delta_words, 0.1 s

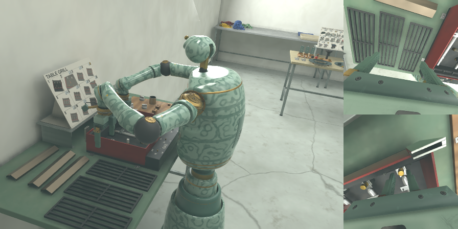R -217 844 1735, 0 100 0, 47 0 88, 30. L -220 688 1190, 1 100 0, 31 0 95, 110. Base. Camera 925, 4 42 91, 100 -10 0

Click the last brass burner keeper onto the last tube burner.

R right 1 down 10 away 1 tipaway 0 L right 0 B500500500
